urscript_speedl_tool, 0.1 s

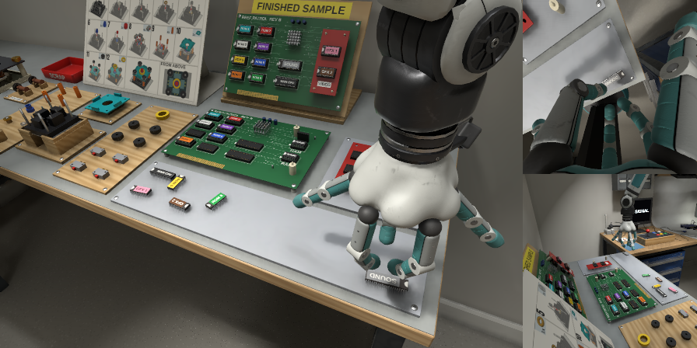R 121 334 252, 0 100 0, -33 0 -94, 26, tips 0 -21 147, 112 -36 130, 12 17 147, -12 17 147, -113 -37 129. Camera 406, -5 64 77, 100 7 0

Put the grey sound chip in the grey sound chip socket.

speedl(in_tool([0.022, -0.004, 0.076, -0.01, 0.00, 0.10]), a=5)
rq_move(214)
set_thumb([0.000, 0.000, 0.000])
set_index([0.000, 0.000, 0.000])
set_middle([0.000, 0.000, 0.000])
set_ring([0.000, 0.000, 0.000])
set_little([0.000, 0.000, 0.000])
